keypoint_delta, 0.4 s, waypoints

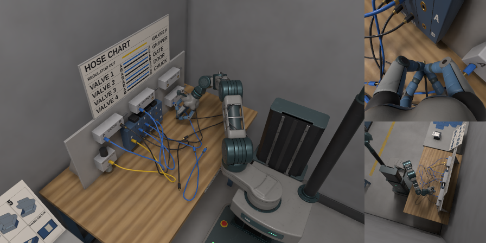R -9 1050 1160, -57 81 -13, 41 42 81, 6, tips 0 -11 151, 6 0 148, 0 14 154, -16 0 155. Base. Camera 1146, 1 69 73, 100 -1 0

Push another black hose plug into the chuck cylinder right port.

R480526494525520513523512503t500511494i484500489m500474481r529500480 B499500500
